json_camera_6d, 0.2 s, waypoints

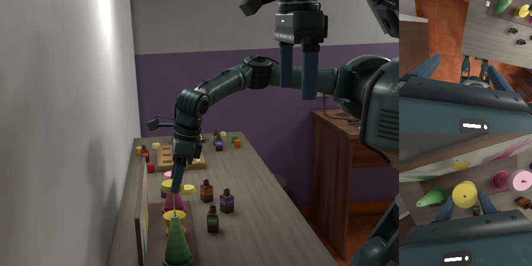R -62 125 1043, -22 94 24, -8 -27 96, 56. L 163 -79 697, 4 96 27, -9 -27 96, 110. Base. Camera 554, -4 -96 -27
{"right": {"position": [-0.062, 0.125, 1.043], "rotation": [-0.972, -0.191, -0.134, -0.080, -0.266, 0.961], "gripper": 0.056}, "left": {"position": [0.163, -0.079, 0.697], "rotation": [-0.995, 0.061, -0.073, -0.087, -0.268, 0.959], "gripper": 0.110}, "base": [0.000, 0.000, 0.000]}

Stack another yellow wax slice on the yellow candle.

{"right": {"position": [-0.061, 0.155, 1.052], "rotation": [-0.972, -0.192, -0.133, -0.078, -0.267, 0.960], "gripper": 0.054}, "left": {"position": [0.163, -0.080, 0.697], "rotation": [-0.995, 0.061, -0.073, -0.087, -0.268, 0.959], "gripper": 0.110}, "base": [0.000, -0.001, 0.001]}
